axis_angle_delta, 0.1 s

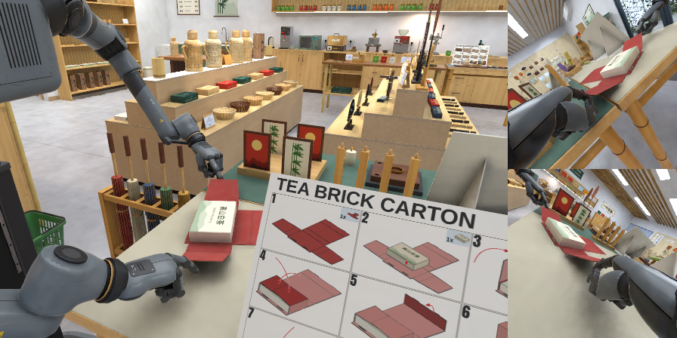R 432 -51 6, 12 29 -95, 63 71 30, 0, tips 35 77 94, 30 110 120, 6 40 65, -13 38 60. L 335 436 6, 22 -21 -95, -86 42 -29, 0, tips 35 -78 94, 30 -110 121, 6 -40 65, -13 -38 59. Base. Camera 690 -468 473, -21 89 -40, 97 23 1

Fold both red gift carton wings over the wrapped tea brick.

right position: 0.5 1.8 0.8; rotation: 0.29 -0.20 0.93 8.3; thumb: 0.0 0.0 0.0; index: 0.0 0.1 0.0; middle: 0.0 0.0 0.0; ring: 0.0 0.0 0.0
left position: 1.2 -1.5 0.7; rotation: -0.20 -0.25 -0.95 8.5; thumb: 0.0 0.1 0.0; index: 0.0 0.0 0.0; middle: 0.0 0.0 0.0; ring: 0.0 0.0 0.0
base: 0.0 0.0 0.0
